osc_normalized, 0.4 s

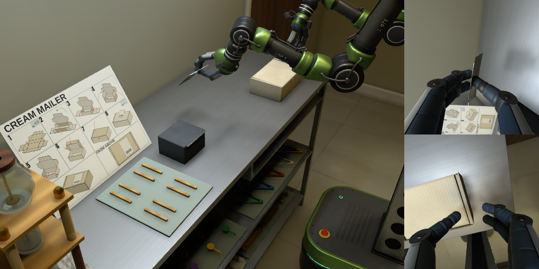R 484 -119 141, 10 -3 -99, -23 -97 1, 36, tips 0 -27 146, 12 26 147, -12 26 147. L 657 369 210, 86 -4 -51, -50 5 -86, 0, tips 0 7 146, 12 -6 146, -12 -7 146. Base. Camera -14 1488 891, 41 -69 -59, -86 -51 0

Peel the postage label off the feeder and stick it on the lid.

[0.121, -0.049, 0.054, 0.034, 0.112, -0.060, 0.43, 0.000, 0.000, 0.000, 0.000, 0.000, 0.000, 0.000, 0.000, 0.000, 0.026, -0.655, 0.067, 0.006, -0.045, 0.009, 1.00, 0.000, 0.000, 0.000, 0.000, 0.000, 0.000, 0.000, 0.000, 0.000, 0.000, 0.000, 0.000]
